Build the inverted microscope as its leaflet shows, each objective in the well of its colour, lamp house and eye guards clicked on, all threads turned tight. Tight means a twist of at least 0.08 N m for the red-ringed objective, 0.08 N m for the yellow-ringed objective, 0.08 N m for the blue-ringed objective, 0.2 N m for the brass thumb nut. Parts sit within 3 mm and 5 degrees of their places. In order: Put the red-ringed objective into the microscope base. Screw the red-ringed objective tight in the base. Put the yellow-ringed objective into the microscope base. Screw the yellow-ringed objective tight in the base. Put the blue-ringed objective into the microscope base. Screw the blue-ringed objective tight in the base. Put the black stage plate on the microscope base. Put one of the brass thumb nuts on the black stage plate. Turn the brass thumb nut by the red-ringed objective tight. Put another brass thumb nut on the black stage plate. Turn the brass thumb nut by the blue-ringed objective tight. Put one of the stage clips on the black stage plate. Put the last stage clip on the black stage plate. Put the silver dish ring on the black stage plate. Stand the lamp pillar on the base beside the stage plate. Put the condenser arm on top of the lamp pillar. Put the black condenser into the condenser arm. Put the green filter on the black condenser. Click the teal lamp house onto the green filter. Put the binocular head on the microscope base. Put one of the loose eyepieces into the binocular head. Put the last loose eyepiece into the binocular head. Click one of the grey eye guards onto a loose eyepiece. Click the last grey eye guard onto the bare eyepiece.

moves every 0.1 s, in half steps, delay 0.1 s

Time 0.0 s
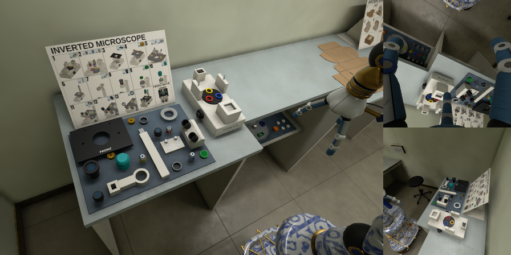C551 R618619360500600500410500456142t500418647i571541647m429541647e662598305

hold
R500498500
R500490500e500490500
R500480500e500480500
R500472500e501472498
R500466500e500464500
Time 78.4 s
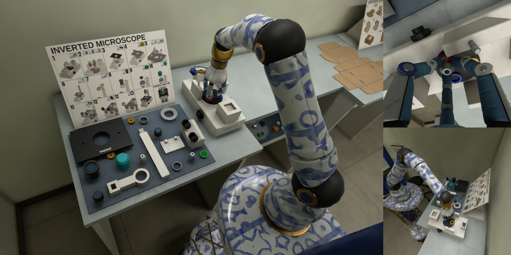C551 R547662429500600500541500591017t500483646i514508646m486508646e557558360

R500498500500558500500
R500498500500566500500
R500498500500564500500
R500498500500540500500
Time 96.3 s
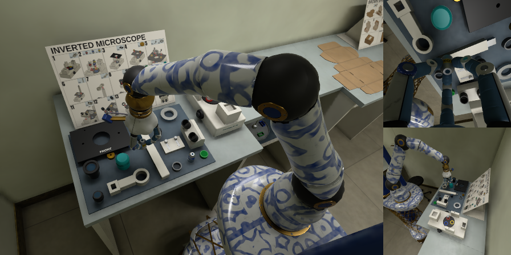C551 R486648360499600501527499596018t500483646i515508646m485508646e547548319

R537436551499420497500e539478525
R545460564501420498500e531484528
R549480568500420500500e526488533
R551494569500418500500
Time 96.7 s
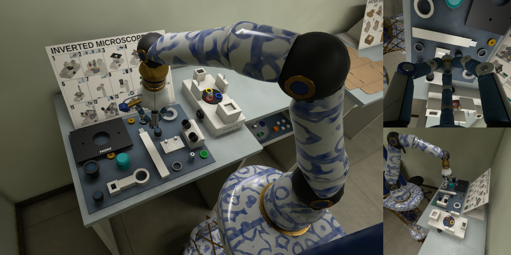C551 R496638373499600500467499594018t500483646i515508646m485508646e555544325

R549498568501418498500
R548500565501420498500
R548500565500420500500
R548500565500420500500
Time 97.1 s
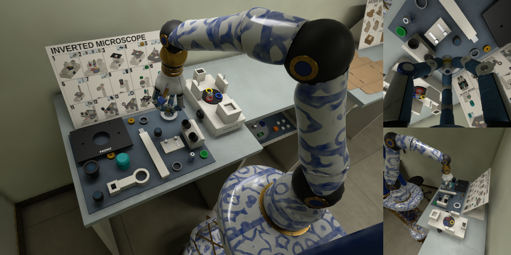C551 R506638386500600500422500563018t500483646i515508646m485508646e558544331

R547498565501420498500
R547498565501420498500
R549500564500420500500
R548500565500418500500
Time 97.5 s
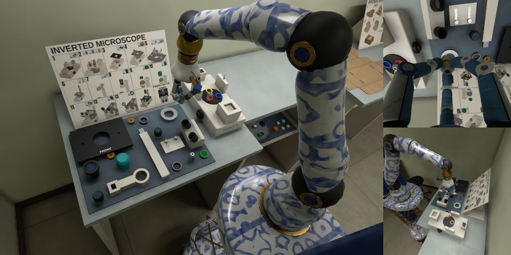C551 R518638402500600500400500499018t500483646i515508646m485508646e563545342

R548498565502418501500
R548500565502420501500
R551500569500420500500t500512494i482491489m516490490
R552498572501420498500
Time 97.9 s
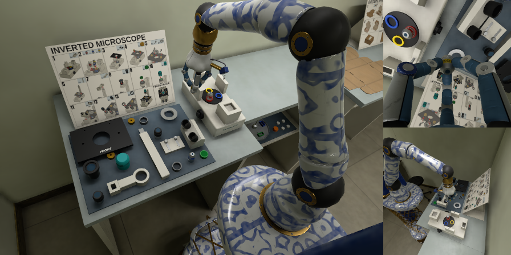C551 R529638417500600499419500441018t500483646i515508646m485508645e567547351

R555500575502420501500e517520544
R558504577502418501500
R559514580502418501500
R551534569502424501500
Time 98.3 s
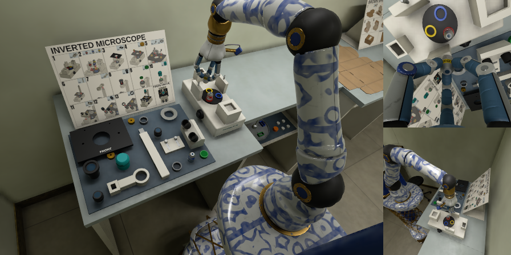C551 R542639435500600500469500405018t500483646i515509646m485508645e572553363

R535564548502432501500
R518572527503448499500
R505560509503472499500
R500538500502488501500
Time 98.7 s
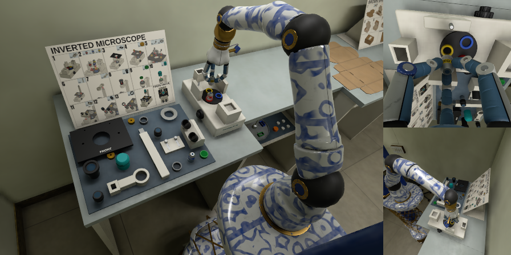C551 R547653442500600500508500400018t500483646i515509646m485508645e574560371

R499516497
hold
R498498499500500500500
Ri483490490
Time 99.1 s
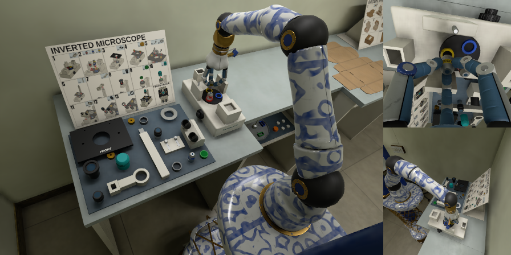C551 R547655441500600500509500400018t500483646i515509646m485508645e575560372

hold
hold
R502504501501500498500
R502508501
R503512499
